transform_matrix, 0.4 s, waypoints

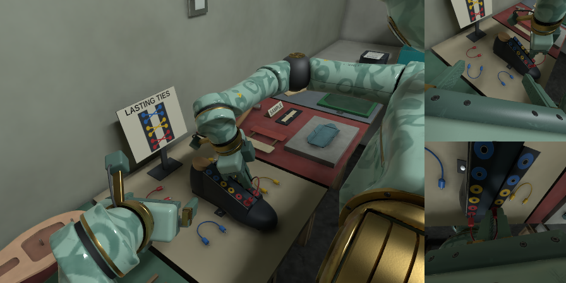R 400 -6 92, -22 -30 -93, 48 -86 17, 9. L 435 224 187, 44 -72 -53, -85 -52 0, 110. Base. Camera 127 432 549, 55 -63 -55, -77 -64 -3
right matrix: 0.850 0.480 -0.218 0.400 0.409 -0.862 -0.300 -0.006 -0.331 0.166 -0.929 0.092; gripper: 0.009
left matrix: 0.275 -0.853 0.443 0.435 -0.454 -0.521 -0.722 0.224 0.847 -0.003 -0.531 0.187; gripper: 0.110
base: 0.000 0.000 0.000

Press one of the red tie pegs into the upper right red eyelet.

right matrix: 0.852 0.480 -0.210 0.406 0.413 -0.862 -0.294 -0.006 -0.322 0.164 -0.932 0.075; gripper: 0.000
left matrix: 0.277 -0.853 0.442 0.437 -0.454 -0.521 -0.723 0.225 0.847 0.000 -0.531 0.187
